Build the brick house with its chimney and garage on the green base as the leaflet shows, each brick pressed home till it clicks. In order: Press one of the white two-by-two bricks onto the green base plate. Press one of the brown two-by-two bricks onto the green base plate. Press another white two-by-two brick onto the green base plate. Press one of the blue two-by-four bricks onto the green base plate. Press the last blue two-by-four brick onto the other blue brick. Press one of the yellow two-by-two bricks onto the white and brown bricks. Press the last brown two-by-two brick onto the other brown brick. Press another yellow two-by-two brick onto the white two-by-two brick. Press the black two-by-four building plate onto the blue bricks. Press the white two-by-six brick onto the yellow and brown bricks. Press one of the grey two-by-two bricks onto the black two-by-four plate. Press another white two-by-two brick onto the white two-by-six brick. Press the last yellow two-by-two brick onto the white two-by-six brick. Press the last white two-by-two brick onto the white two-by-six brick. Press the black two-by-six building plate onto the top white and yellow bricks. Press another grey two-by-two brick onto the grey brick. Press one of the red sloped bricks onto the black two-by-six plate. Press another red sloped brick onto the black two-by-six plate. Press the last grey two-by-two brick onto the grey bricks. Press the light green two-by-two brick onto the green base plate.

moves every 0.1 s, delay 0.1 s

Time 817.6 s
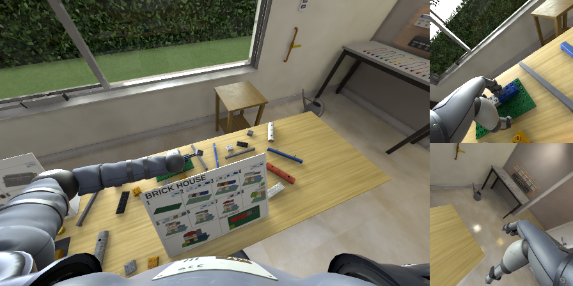C551 R669556339500600500572500569096t515488623i521606624m504606625r487607622l472604602e619509249 L450668348499600503543503410054t515488624i523419625m506419625r490459566l478461559e391598290 E500552

L500503500m502499502
L499494503
L499493504
L500495502
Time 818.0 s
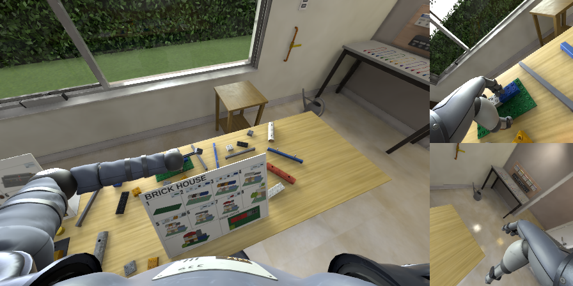C551 R669556339500600500572500569096t515488623i521606624m504606625r487607622l472604602e619509248 L450666347500600500542500409056t515488624i524417626m508417627r490459566l478461559e390597289 E500552

L501497498502500500500i500501500m499501499
L501497496504499501500
L496492496502497501500m499501499
L489486498500494500500i500501499
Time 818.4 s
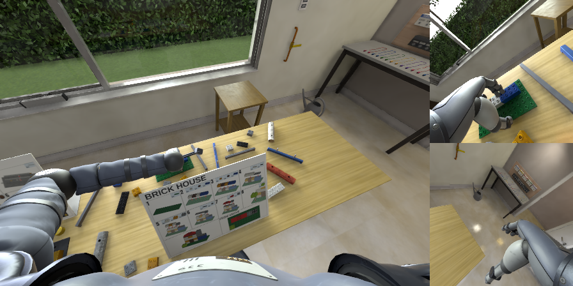C551 R669556339500600500572500569096t515488623i521606624m504606625r487607622l472604602e619509248 L450664347499600503544503410055t515488624i524418626m507419626r490459566l478461559e390597289 E500552

L481488497500490500500e490492496
L475495494500487500500e489493494
L470499492499485500500
L467501491499484500500
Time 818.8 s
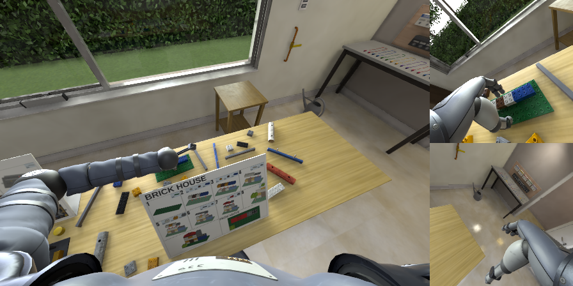C551 R669556339500600500572500569096t515488623i521606624m504606625r487607622l472604602e619509248 L441661345499600503557503418054t515488624i524419625m507419626r490459566l478461559e386595287 E500552

L467502492499483500500
L467503492500483500500
L467502493500483500500
L467502492499483500500e489494491
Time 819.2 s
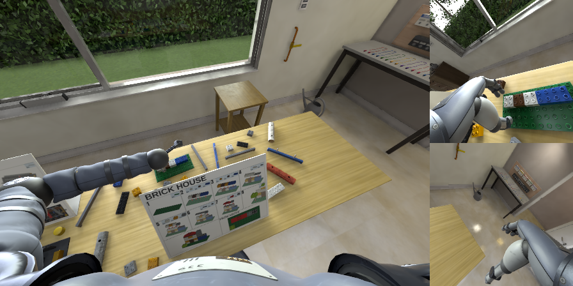C551 R669556339500600500572500569096t515488623i521606624m504606625r487607622l472604602e619509248 L426661341499600502576502436054t515488624i524419625m507419626r490459566l478461559e381594281 E500552

L467502492499483500500
L467502493500483500500
L467502492500483500500
L467502492499483500500
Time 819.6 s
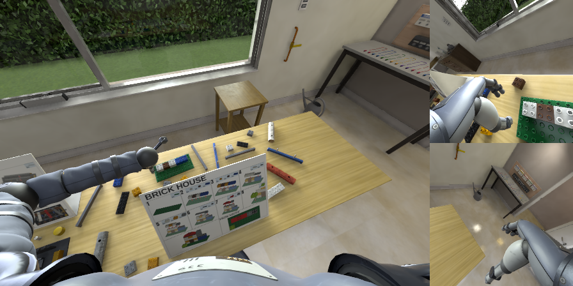C551 R669556339500600500572500569096t515488623i521606624m504606625r487607622l472604602e619509248 L412662338499600501591502458054t515488624i524419625m507419626r490459566l478461559e377592277 E500552

L467503492499483500500
L467502492500483500500
L467502492500483500500e491492492
L467502492500484499500
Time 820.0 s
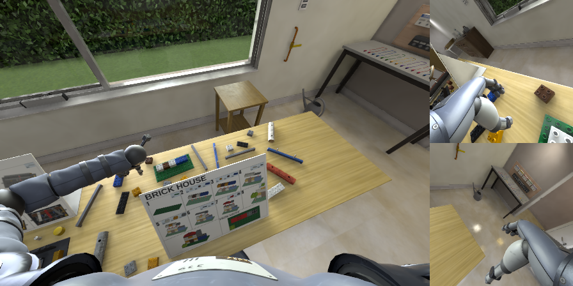C551 R669556339500600500572500569096t515488623i521606624m504606625r487607622l472604602e619509248 L397663334499600500598501483054t515488624i524419625m507419626r490459566l478461559e373591272 E500552

L469502493500484499500
L471502493500485500500
L475502494499487500500
L479503495499490500500
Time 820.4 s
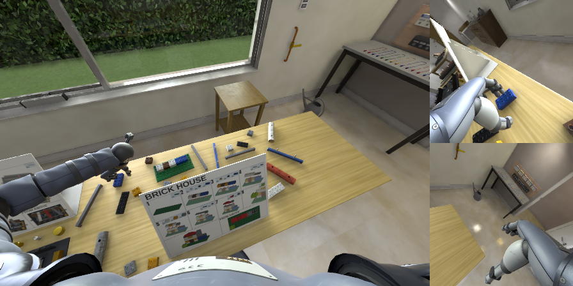C551 R669556339500600500572500569096t515488623i521606624m504606625r487607622l472604602e619509248 L384664331500600500600500506054t515488624i524419625m507419626r490459566l478461559e370588269 E500552

L485505496500492500500
L490506497500495500500
L495505499500498500500
L498504500
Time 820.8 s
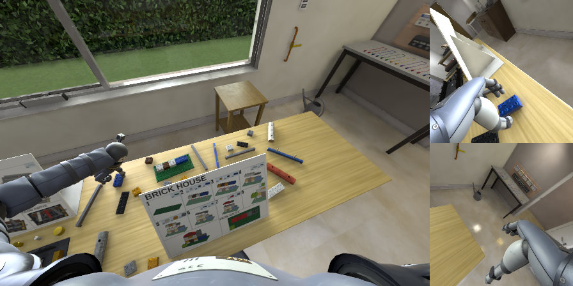C551 R669556339500600500572500569096t515488623i521606624m504606625r487607622l472604602e619509248 L378666329500600500599500516054t515488624i524419625m507419626r490459566l478461559e369588267 E500552

L500504500
hold
hold
hold
L500506499t500492500i500509500m500509499
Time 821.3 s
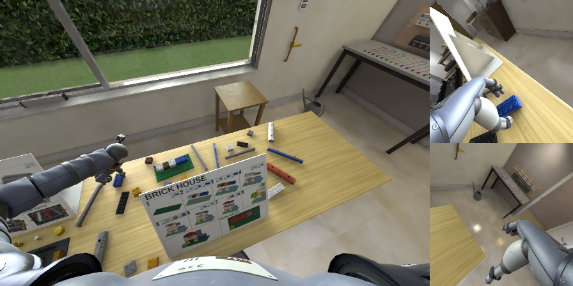C551 R669556339500600500572500569096t515488623i521606624m504606625r487607622l472604602e619509248 L378667329500600500599500516054t515488624i524419625m507419626r490459566l478461559e369588267 E500552

L500512499t500488500i500512500m500512499
L500513499t500488500i500512500m500512500
L500511500t500490500i500511500m500511500
L500506500t500491500i500509500m500504500
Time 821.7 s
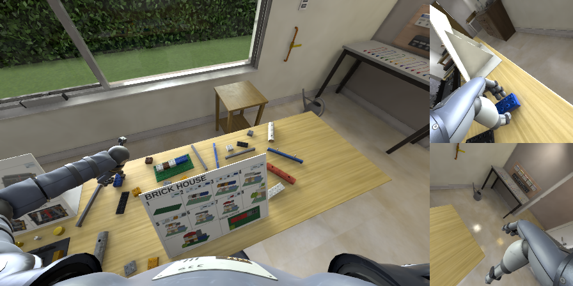C551 R669556339500600500572500569096t515488623i521606624m504606625r487607622l472604602e619509248 L378671329500600500599500516033t515478624i524430625m507430625r490459566l478461559e370590268 E500552

Lt500495499i499502500m500503499
Lt502477492i498509496m499510495r500500497l500499498
Lt505461482i497518493m499519491l501500497
Lt506457479i497521492m499521490l501499497
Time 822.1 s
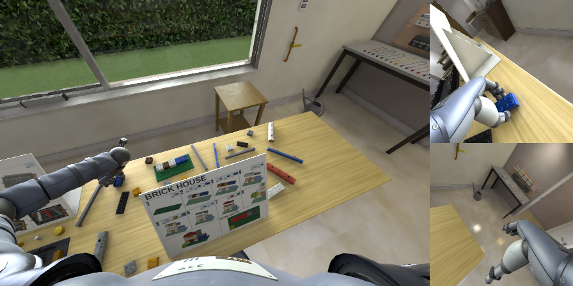C551 R669556339500600500572500569096t515488623i521606624m504606625r487607622l472604602e619509248 L378673329500600500599500516027t515475624i524433625m507433625r490459566l478461559e371591268 E500552

Lt505457479i497523492m499523490r500500497l501499498
Ll501499498
Lr500500497l500500498
Lr500500497l500500498
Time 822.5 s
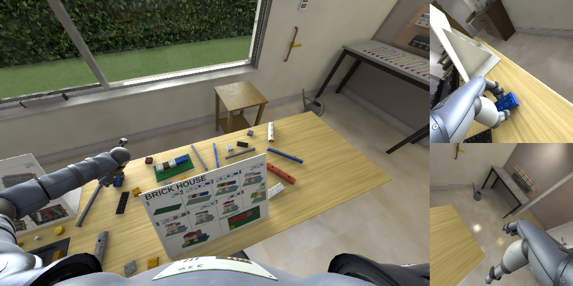C551 R669556339500600500572500569096t515488623i521606624m504606625r487607622l472604602e619509248 L378673329500600500599500516025t515473624i524433625m509433625r490459562l479460555e371591268 E500552

L500496500
L500490500t506457479r499499497l500499498
L500481500
L503474501500502501500
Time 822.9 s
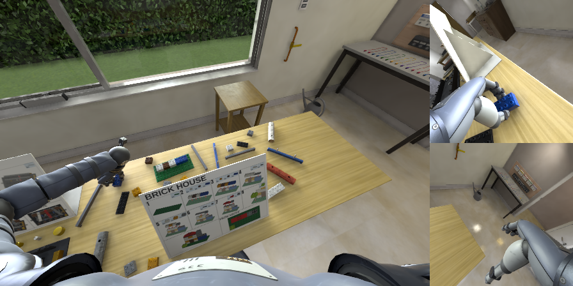C551 R669556339500600500572500569096t515488623i521606624m504606625r487607622l472604602e619509248 L378671329500600500599500516025t514473624i524434625m509433625r490459559l479460553e370590268 E500552

L512474505500507501500r500499498l500499498e496489502
L523479509500512500500e500493506
L530488511500515500500e504499509
L533495512500517500500t508457479m496524489r500499499
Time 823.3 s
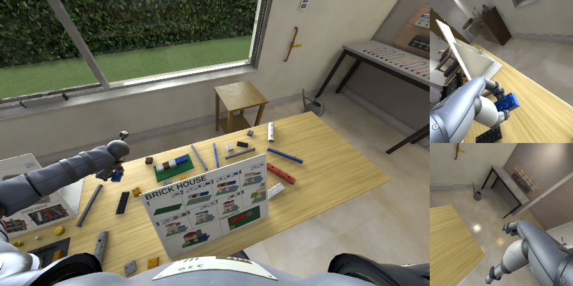C551 R669556339500600500572500569096t515488623i521606624m504606625r487607622l472604602e619509248 L385660332500600500600500503025t514473624i524434625m509433625r490458556l478458551e369587270 E500552

L534498513500517500500
L534500513500517500500
L534501513500518500500
L534501513500518500500
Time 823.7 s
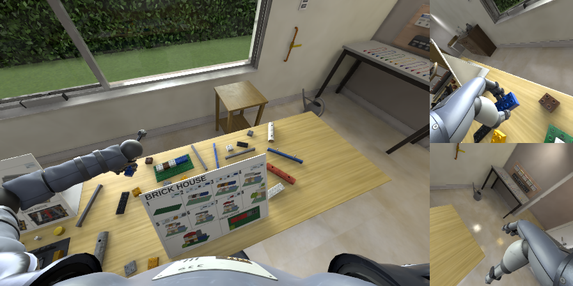C551 R669556339500600500572500569096t515488623i521606624m504606625r487607622l472604602e619509248 L400659337499600500597501477025t517474624i524433625m508434625r490457556l478458550e374590275 E500552

L534500513500518499500
L534500513500518499500
L534500513500517500500e511503514
L534500513501517500500e512502515
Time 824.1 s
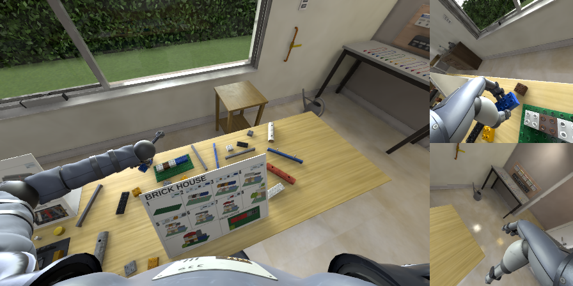C551 R669556339500600500572500569096t515488623i521606624m504606625r487607622l472604602e619509248 L413659342500600500589500454025t517474624i524433625m508434625r490457556l478458550e377592278 E500552

L534500513500518500500e512502514
L534500513500518500500t504456478m497522490
L533500513500518500500
L533500512500517499500
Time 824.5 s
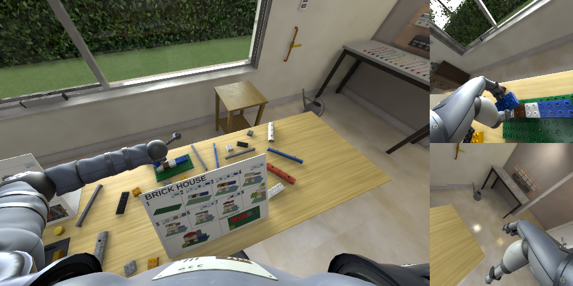C551 R669556339500600500572500569096t515488623i521606624m504606625r487607622l472604602e619509248 L430659349499600500571501430025t517474624i524433625m505435625r490457556l478458550e385593286 E500552

L532500512500516499500t503456478m501520490
L530500511501516500500
L526501510501514500500e511499511
L521502508500511500500
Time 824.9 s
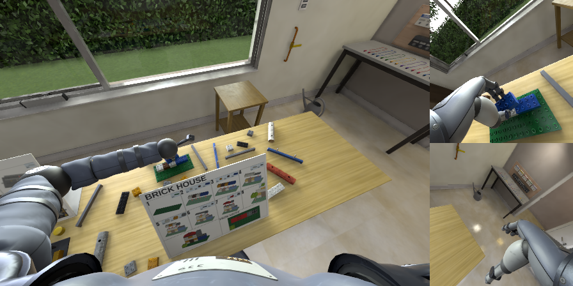C551 R669556339500600500572500569096t515488623i521606624m504606625r487607622l472604602e619509248 L442659354499600500554501416025t517474624i523433625m504435625r490457556l478458550e389594290 E500552

L516503506500508500500
L511503503500506499500
L506504502t502457478
L501505501
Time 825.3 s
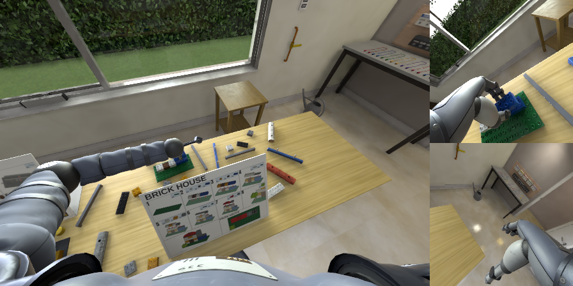C551 R669556339500600500572500569096t515488623i521606624m504606625r487607622l472604602e619509248 L450661357500600500542500409025t517474624i523433625m504435625r490457556l478458550e393595293 E500552

L499504500
hold
hold
L500500500
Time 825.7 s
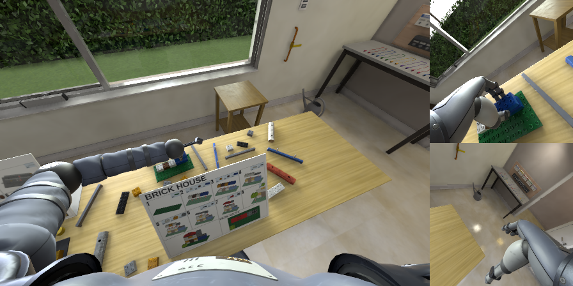C551 R669556339500600500572500569096t515488623i521606624m504606625r487607622l472604602e619509248 L450662357500600500542500409025t515474624i523433625m504434625r490457556l478458550e393595293 E500552

hold
hold
L499502502497502498500
L499504505493504496500
L498505505492503496500
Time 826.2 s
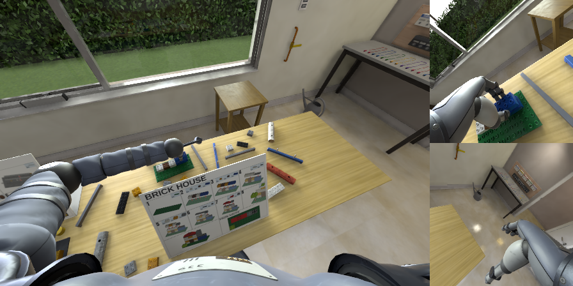C551 R669556339500600500572500569096t515488623i521606624m504606625r487607622l472604602e619509248 L450663357502600497540496408025t515473624i523433625m504434625r490457556l478458550e393595293 E500552

L499506503492502496500
L499505501t503457479
L500503500499500499500
L501502498
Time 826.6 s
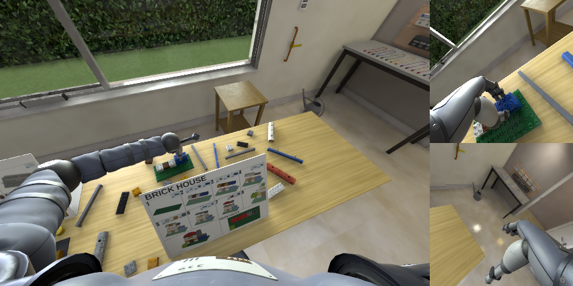C551 R669556339500600500572500569096t515488623i521606624m504606625r487607622l472604602e619509248 L450665358506599488537487408025t513473624i523433625m504434625r490457556l478458550e393594293 E500552

L501501496501500501500
L501502494507500504500
L502504495512500506500
L501506496509500504500
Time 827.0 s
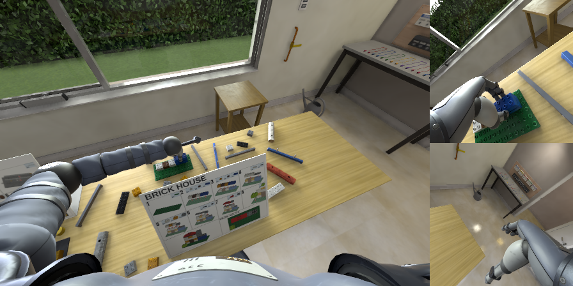C551 R669556339500600500572500569096t515488623i521606624m504606625r487607622l472604602e619509248 L450665357503600495538495407025t512473624i523434625m504433625r490457556l478458550e393595293 E500552

L500508498e502502500
L500511499
L500514499
L499516499
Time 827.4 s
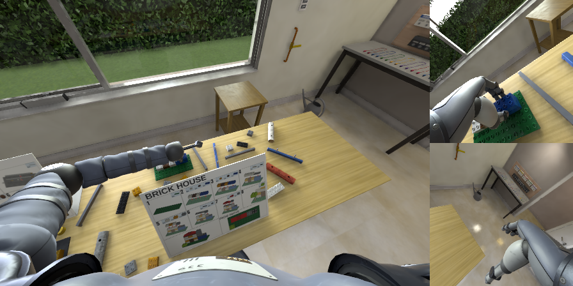C551 R669556339500600500572500569096t515488623i521606624m504606625r487607622l472604602e619509249 L450666358500600502538501407025t512473624i523434625m504433625r490457556l478458550e393596293 E500552

L499518499499500500500t508457479m501522490
hold
hold
hold
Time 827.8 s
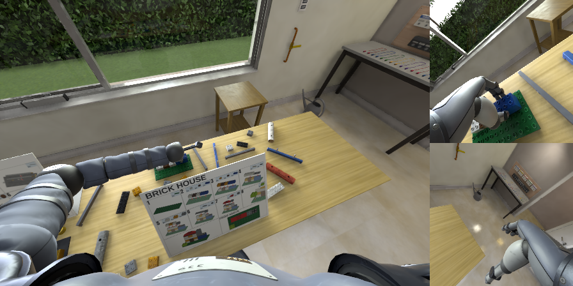C551 R669556339500600500572499569096t515488623i521606624m504606625r487607622l472604602e619509249 L450667358500600502538502408025t513474624i524435625m507434624r490457556l478458550e393597293 E500552

hold
L500507499t503476492i499511497m499511496
L500500499t500499500i500500501m500501500
L500499500t500502500i500499500m500499500
L500498500t500502500i500498500m500498500
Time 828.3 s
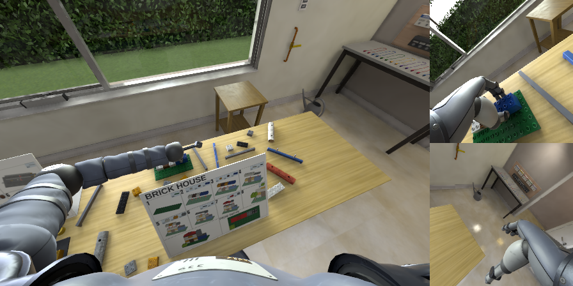C551 R669556339500600500572500569096t515488623i521606624m504606625r487607622l472604602e619509248 L450667357500600501538501408026t513475624i524434625m507433624r490457556l478458550e393597292 E500552

L500495499501500500500t500502500i500496500m500497500
L500491499502500500500t500507500i500491500m500492500r500501502l500501501
L500487500501503500500t501512500i500486500m500486500r500502506l500502505
L500484500500507500500t502509500i500490500m500489501r500501504l500501504
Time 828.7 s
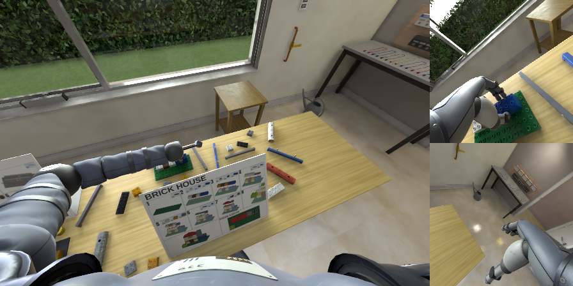C551 R669556339500600500572500569096t515488623i521606624m504606625r487607622l472604602e619509248 L450664357500600502538502407035t513479624i524429625m507429625r490458556l478458551e392596292 E500552

L501487499500511500500m500495500r500501503l501502504
L501492497500514500500r500501505l501501504e489488498
L501496497500516500500m499500500l501501504
L501498497500518500500r500500504
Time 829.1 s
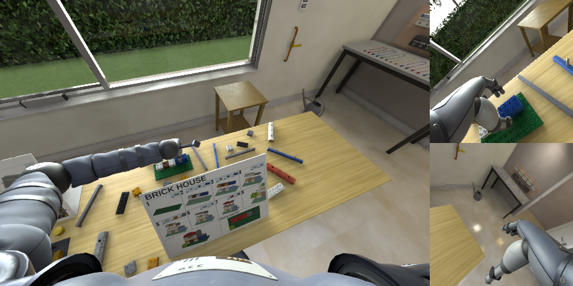C551 R669556339500600500572500569096t515488623i521606624m504606625r487607622l472604602e619509248 L451659356500600502523502403054t515488624i524419625m507419625r490460562l479461556e388592291 E500552

L501499497500519500500l500500502
L501500497500518500500
L501500497500518500500
L501499496499519500500
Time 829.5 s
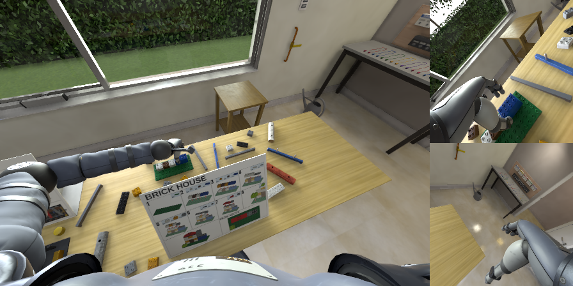C551 R669556339500600500572500569096t515488623i521606624m504606625r487607622l472604602e619509248 L451659355500600502492502400054t515488624i524419625m506419625r490460566l479461560e382587288 E500552

L501499497499519500500
L501500497500518500500e493487500
L501500497500518500500
L501499497500518499500
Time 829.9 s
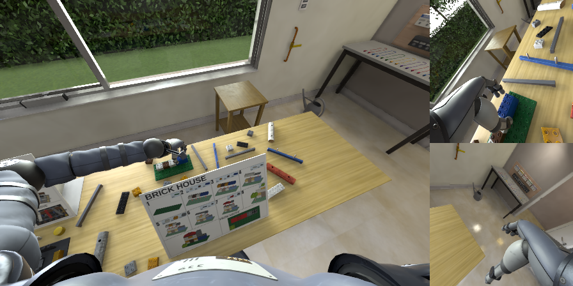C551 R669556339500600500572500569096t515488623i521606624m504606625r487607622l472604602e619509248 L452659354500600501468501405054t515488624i524419625m506419625r490460566l479461560e380583288 E500552

L501499497500518499500
L500499497500518500500
L501500497499519500500
L501500497499519500500
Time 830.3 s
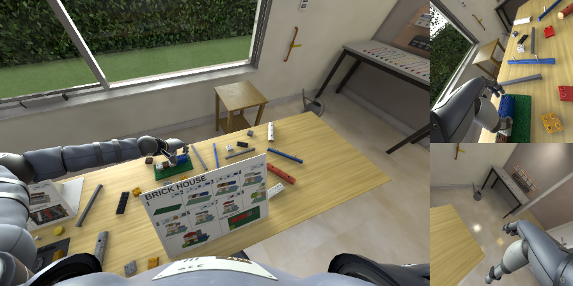C551 R669556339500600500572500569096t515488623i521606624m504606625r487607622l472604602e619509248 L452658352501600501443502418054t515488624i524419625m506419625r490460566l479461560e378578289 E500552

L502499497500519500500
L501499497500517500500
L501500498500510500500
Le502494504
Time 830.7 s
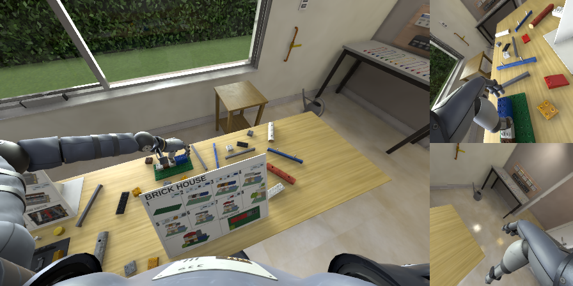C551 R669556339500600500572500569096t515488623i521606624m504606625r487607622l472604602e619509248 L453658351501600500421501438054t515488624i524419625m506419625r490460566l479461560e379571293 E500552

L500500499500501500500
hold
hold
L500500499500508500500
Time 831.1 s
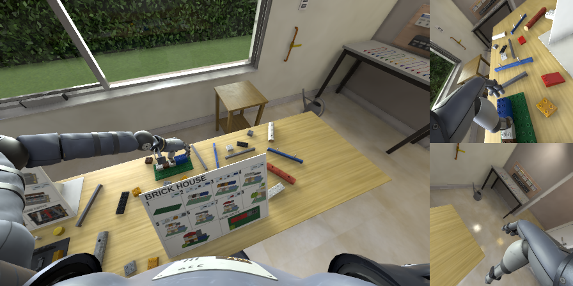C551 R669556339500600500572500569096t515488623i521606624m504606625r487607622l472604602e619509248 L453658351501600500420501439054t515488624i524419625m506419625r490460566l479461560e380569293 E500552

L501500497500516501500
L502500497500518500500
L502500495500518500500
L501500494500519500500
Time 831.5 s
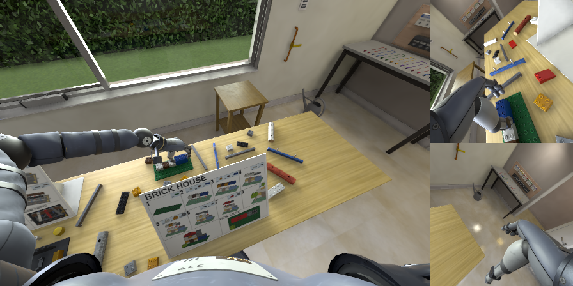C551 R669556339500600500572500569096t515488623i521606624m504606625r487607622l472604602e619509248 L453658349501600500409501458054t515488624i524419625m506419625r490460566l479461560e380571294 E500552

L501501494500519500500
L502502492500519500500
L503503491500519500500
L502503491500519500500
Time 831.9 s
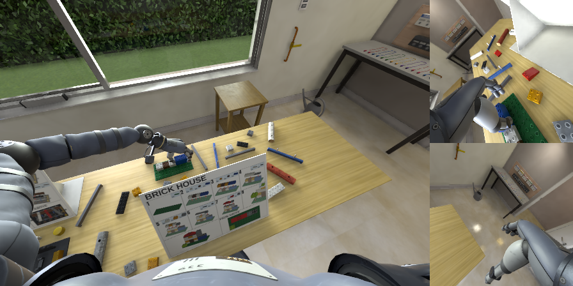C551 R669556339500600500572500569096t515488623i521606624m504606625r487607622l472604602e619509248 L454658347501600500402501482054t515488624i524419625m506419625r490460566l479461560e382575294 E500552

L502504489500518501500
L502504488500518501500
L503505487500518500500e508503506
L502504488500518500500
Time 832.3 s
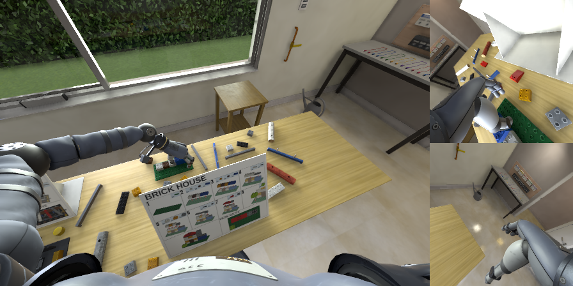C551 R669556339500600500572500569096t515488623i521606624m504606625r487607622l472604602e619509248 L455660342500600500401500510054t515488624i524419625m506419625r490460566l479461560e384578295 E500552

L502504488500519500500
L503505487500519500500
L503505488500518501500
L503504488500517501500
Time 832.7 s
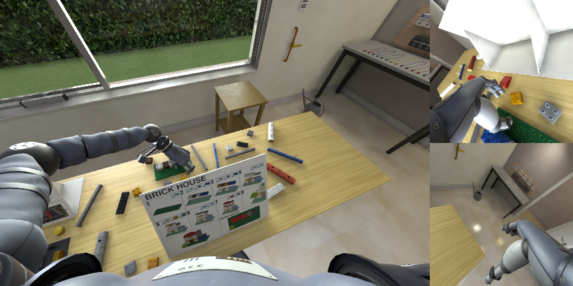C551 R669556339500600500572500569096t515488623i521606624m504606625r487607622l472604602e619509248 L456662337500600500407500538054t515488624i524419625m506419625r490460566l479461560e387580297 E500552

L502504489500516500500
L502505491500514500500
L501505492500511500500e507500506
L501506494500508500500
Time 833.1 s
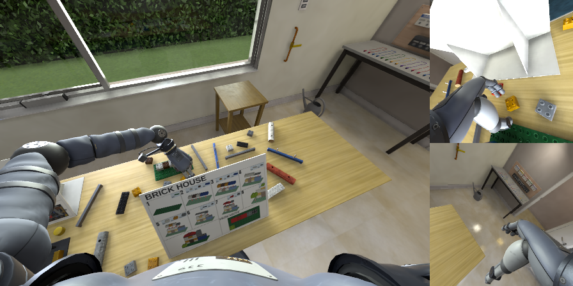C551 R669556339500600500572500569096t515488623i521606624m504606625r487607622l472604602e619509248 L457664332500600500421500561054t515488624i524419625m506419625r490460566l479461560e392581300 E500552

L501506496500506500500
L500506498
L500505499
L500504500
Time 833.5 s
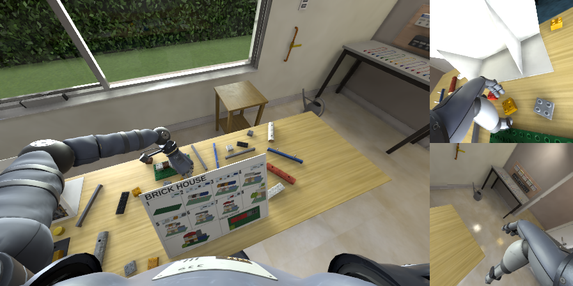C551 R669556339500600500572500569096t515488623i521606624m504606625r487607622l472604602e619509248 L458667330500600500425500566054t515488624i524419625m506419625r490460566l479461560e393582300 E500552

hold
L500501500
hold
hold
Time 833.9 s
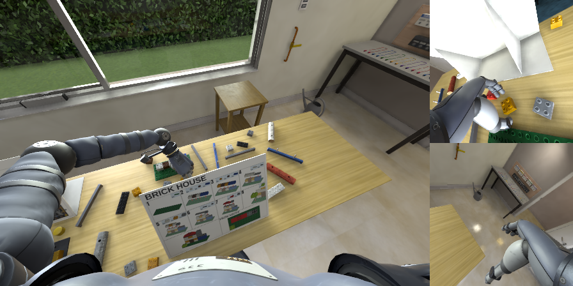C551 R669556339500600500572500569096t515488623i521606624m504606625r487607622l472604602e619509248 L458668330500600500425500566054t515488624i524419625m506419625r490460566l479461560e393583300 E500552

hold
L501505499t500491500i500509500m500508500
L501511498500501500500t500487500i500512500m500512500
L501512498t500488500i500512500m500512500
L501509499t500490500i500511500m500512500
